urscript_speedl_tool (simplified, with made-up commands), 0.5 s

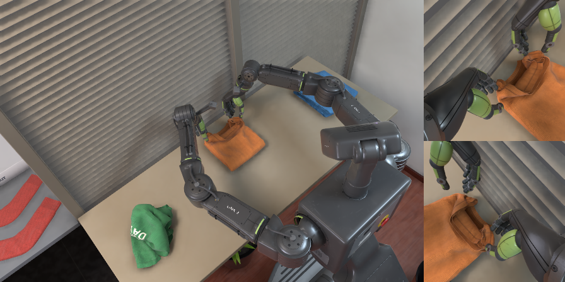R -43 1222 1057, 13 94 -31, -88 25 40, 31, tips 15 24 124, 21 70 125, 4 70 125, -12 71 122, -28 73 109. L -168 1216 959, 27 95 -18, 23 -25 -94, 31, tips 15 -24 125, 21 -70 125, 4 -70 125, -13 -71 122, -27 -73 109. Base. Camera 1290, -9 79 60, 99 12 0

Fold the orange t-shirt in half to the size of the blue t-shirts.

right: speedl(in_tool([0.003, -0.018, -0.054, -0.11, -0.05, -0.01]), a=5)
right: rq_move(167)
right: set_thumb([0.000, 0.000, 0.000])
right: set_index([0.000, 0.002, 0.000])
right: set_middle([0.000, 0.002, 0.000])
right: set_ring([0.000, 0.000, 0.000])
right: set_little([0.000, 0.000, 0.000])
left: speedl(in_tool([0.002, 0.017, -0.055, 0.12, -0.05, 0.01]), a=5)
left: rq_move(167)
left: set_thumb([0.000, 0.000, 0.000])
left: set_index([0.000, 0.000, 0.000])
left: set_middle([0.000, -0.002, 0.000])
left: set_ring([0.000, 0.000, 0.000])
left: set_little([0.000, 0.000, 0.000])
set_base([0.000, 0.000, 0.000])
